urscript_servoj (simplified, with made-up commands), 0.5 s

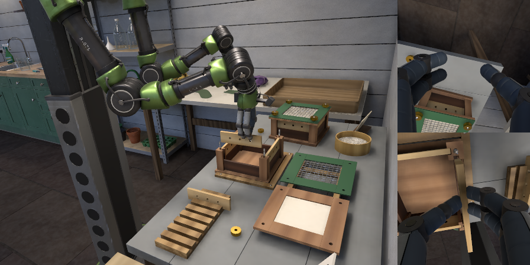R joints -14 17 91 29 -90 122, 562 -66 167, -2 -12 -99, -23 -96 13, 1, tips 0 -9 144, 12 9 146, -12 10 146. L joints 19 -4 121 -37 -97 -125, 405 399 203, 0 0 -100, 8 100 0, 41, tips 0 30 145, 12 -29 146, -12 -29 146. Torso joints 788. Base. Camera 715 -913 565, -32 86 -40, 95 31 -10
right: servoj([-0.2390, 0.2916, 1.5822, 0.4986, -1.5792, 2.1241])
right: rq_move(252)
right: set_thumb([0.000, -0.009, 0.144])
right: set_index([0.012, 0.009, 0.146])
right: set_middle([-0.012, 0.010, 0.146])
left: servoj([0.3259, -0.0661, 2.1160, -0.6372, -1.7004, -2.1734])
left: rq_move(172)
left: set_thumb([0.000, 0.030, 0.145])
left: set_index([0.012, -0.029, 0.146])
left: set_middle([-0.012, -0.029, 0.146])
set_torso([0.788])
set_base([0.000, 0.000, 0.0000])

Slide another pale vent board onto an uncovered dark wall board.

right: servoj([-0.2380, 0.2792, 1.5295, 0.5019, -1.5187, 2.0903])
right: rq_move(255)
right: set_thumb([0.000, 0.018, 0.127])
right: set_index([0.012, -0.015, 0.133])
right: set_middle([-0.012, -0.014, 0.133])
set_base([0.000, 0.000, -0.0002])
